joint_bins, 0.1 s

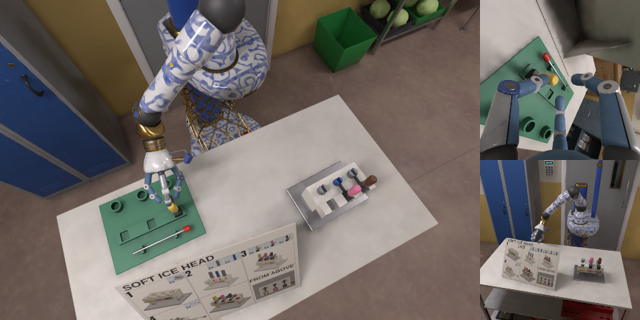R joints 14 46 -53 120 -58 -57 101, 452 -405 134, 71 -30 -63, 11 -84 53, 41, tips 0 -28 146, 25 15 146, -25 14 147. Torso joints 576. Base. Camera 747 -327 886, -34 20 -92, 54 84 -2

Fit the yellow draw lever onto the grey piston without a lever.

126 134 128 127 135 127 126 74 128 128 128 128 128 128 128 128 128 129 128 128 128
